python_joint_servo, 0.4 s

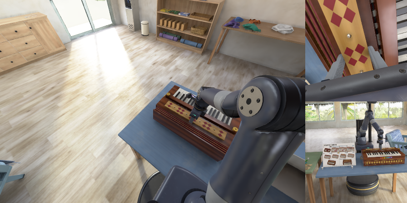R joints -29 37 92 0 51 119, 446 215 161, 1 1 -100, 100 1 1, 55. Torso joints 495. Base. Camera 1 201 775, 50 38 -78, 61 -79 0
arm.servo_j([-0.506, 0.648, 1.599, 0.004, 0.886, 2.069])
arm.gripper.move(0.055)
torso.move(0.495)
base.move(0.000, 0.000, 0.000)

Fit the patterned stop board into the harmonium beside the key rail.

arm.servo_j([-0.508, 0.668, 1.605, 0.004, 0.860, 2.070])
arm.gripper.move(0.046)
base.move(0.000, 0.000, -0.001)
